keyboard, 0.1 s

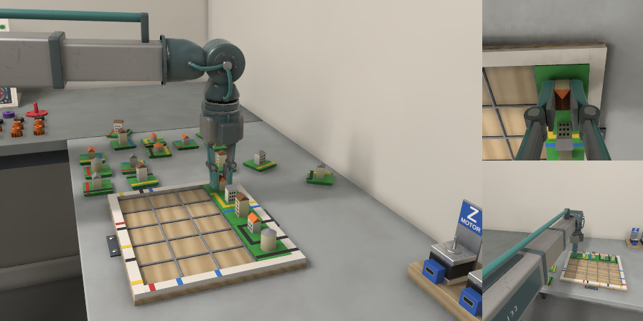R -30 368 800, 0 100 0, 93 0 37, 13. Base. Camera 404, 1 38 93, 100 -2 0

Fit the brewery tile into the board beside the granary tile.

> z23
